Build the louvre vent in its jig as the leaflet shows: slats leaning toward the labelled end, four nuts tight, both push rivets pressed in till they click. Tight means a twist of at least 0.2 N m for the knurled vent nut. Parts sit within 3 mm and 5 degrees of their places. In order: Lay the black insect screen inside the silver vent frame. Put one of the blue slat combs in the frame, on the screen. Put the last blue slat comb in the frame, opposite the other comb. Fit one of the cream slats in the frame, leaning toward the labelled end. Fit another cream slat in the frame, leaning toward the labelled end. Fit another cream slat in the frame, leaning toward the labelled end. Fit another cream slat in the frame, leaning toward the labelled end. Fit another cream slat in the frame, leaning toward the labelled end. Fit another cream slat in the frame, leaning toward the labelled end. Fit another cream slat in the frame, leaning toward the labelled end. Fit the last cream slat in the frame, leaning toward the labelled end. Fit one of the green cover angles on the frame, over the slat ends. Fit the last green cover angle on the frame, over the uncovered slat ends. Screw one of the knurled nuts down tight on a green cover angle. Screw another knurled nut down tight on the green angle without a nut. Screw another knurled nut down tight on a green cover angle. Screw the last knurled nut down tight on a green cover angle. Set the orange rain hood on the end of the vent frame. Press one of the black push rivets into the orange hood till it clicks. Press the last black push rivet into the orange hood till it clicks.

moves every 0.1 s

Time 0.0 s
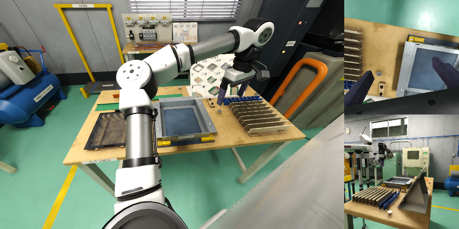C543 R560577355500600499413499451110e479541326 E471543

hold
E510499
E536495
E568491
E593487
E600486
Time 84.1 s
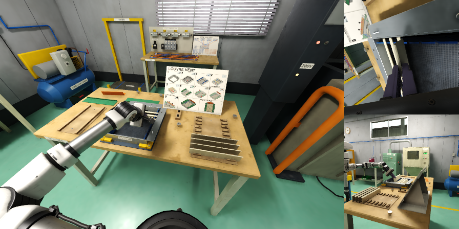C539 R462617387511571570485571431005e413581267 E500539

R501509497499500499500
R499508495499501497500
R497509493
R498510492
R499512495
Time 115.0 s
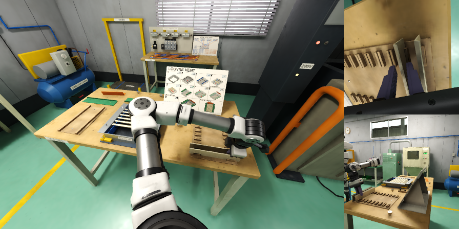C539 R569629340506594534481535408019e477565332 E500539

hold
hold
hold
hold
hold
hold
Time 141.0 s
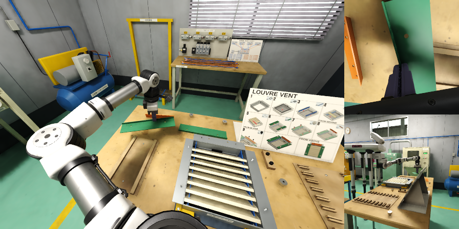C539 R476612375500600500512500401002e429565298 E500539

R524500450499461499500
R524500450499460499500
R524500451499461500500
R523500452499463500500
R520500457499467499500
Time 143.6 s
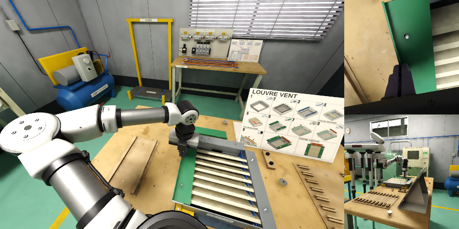C539 R512623328499600496597500475002e430553295 E500539

R500503500
hold
hold
R500500500
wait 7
R500500500500500500511
hold
hold
hold
hold
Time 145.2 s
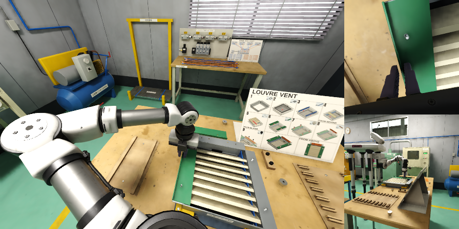C539 R512623328499600496597500475013e430554295 E500539

hold
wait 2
R500488500
R501477501500501500506
R505471505500505500500
R510474510500511500500
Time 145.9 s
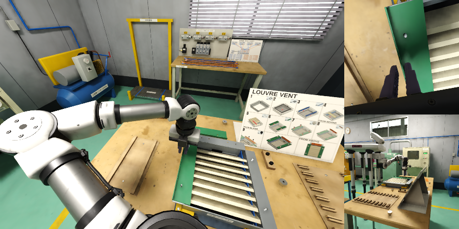C539 R512615329499600496596500472013e431551295 E500539

R517484518500519500500
R524495525500526500500
R530502531501532499500
R533503534501536499500
R535502536501538499500
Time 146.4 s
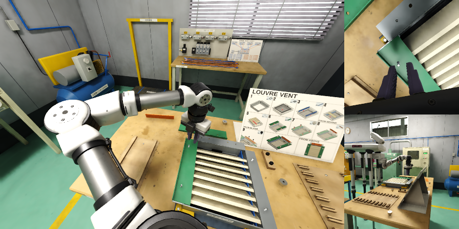C539 R525612342499600497572499431019e442554310 E500539

R536502537501539499500
R536503537501539499500
R535502536501538500500
R533502533501536500500
R530502530501532499500
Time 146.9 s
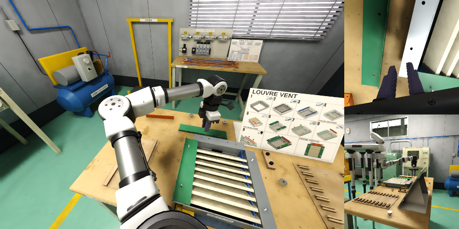C539 R543613361499600498512498401019e462560325 E500539

R525504526501527499500
R520507522501523499500
R514519515501516499500
R508531509501509499500
R504533504501504500500
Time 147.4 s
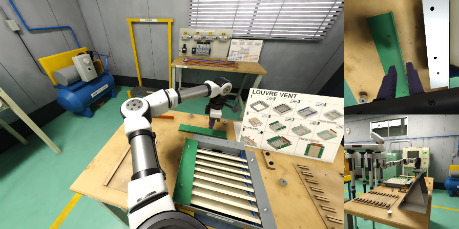C539 R552621370500600499477499403019e472566331 E500539

R501526501
R500514500
hold
hold
hold
R499508499
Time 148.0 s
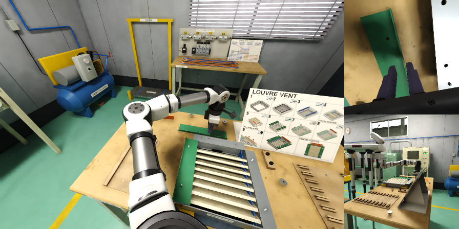C539 R552628371500600500475500403019e472570331 E500539

R499516498500499500500
R499519498
R499516499
R499514499
R500512499
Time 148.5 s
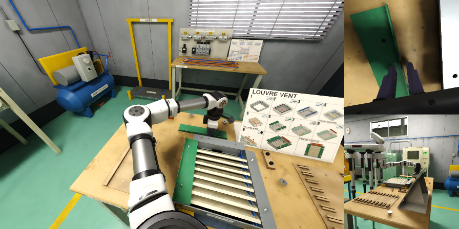C539 R552636370499600500476500403019e471573332 E500539

R500508500
hold
R500500500
R500500500500500500480
hold
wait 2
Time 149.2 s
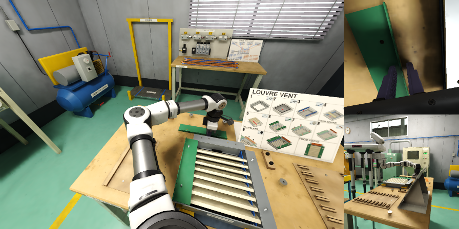C539 R552638370500600500476500403017e471574332 E500539

hold
hold
hold
hold
R500489500
R500477500
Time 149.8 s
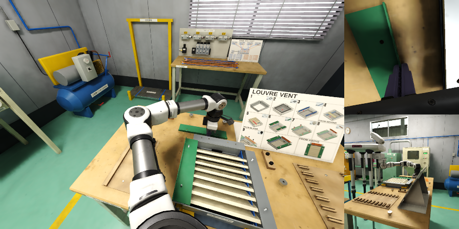C539 R552638370500600500476499403002e471574332 E500539

R500463500
R500456499500499500500e501482498
R501452492500493500500
R502456483500486500500
R503472473500478500500
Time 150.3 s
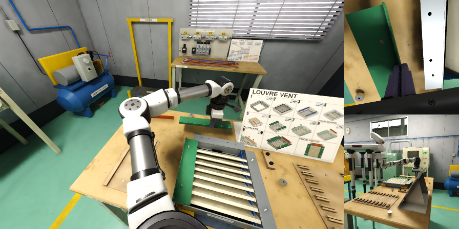C539 R552615367500600500486500401002e471564330 E500539

R504490465500471500500
R507499458500465500500
R511500453499462500500
R519499449499461500500
R526500446499461500500
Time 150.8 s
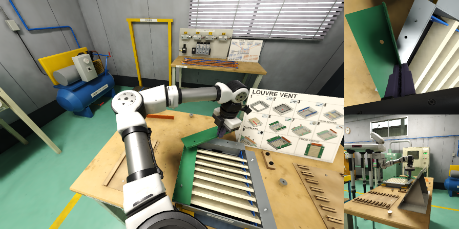C539 R558612345500600500546500411002e470556328 E500539

R530500446500462500500e523482502
R531499448500463500500e528495507
R528499454500467500500e529499508
R525500460499471500500e528495505
R520500467499476500500e525497504
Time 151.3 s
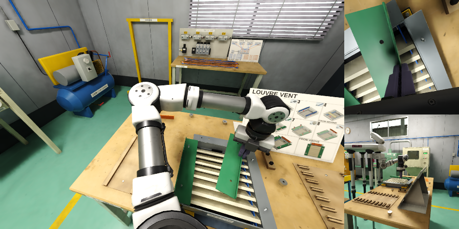C539 R572612320500600500589500455002e483551330 E500539

R516501473500481500500e522506506
R511506482500487500500e515509506
R507512490500492500500
R502510496
hold
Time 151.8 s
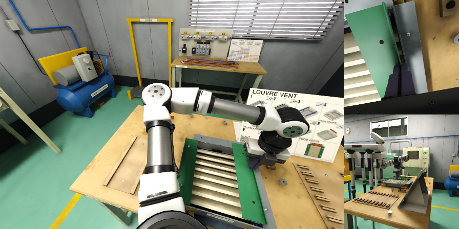C539 R577616312499600500597501475002e490553332 E500539

R500500500
hold
hold
hold
R512499496499500500500
R523500493
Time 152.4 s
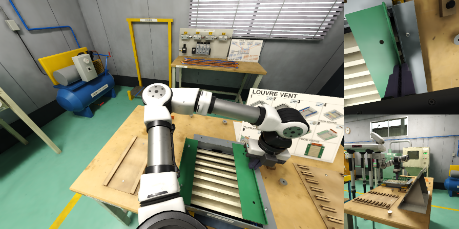C539 R579616311500600500597500475002e492554332 E500539

R527503492
R523505494
R513508496
R505511498
R500514500
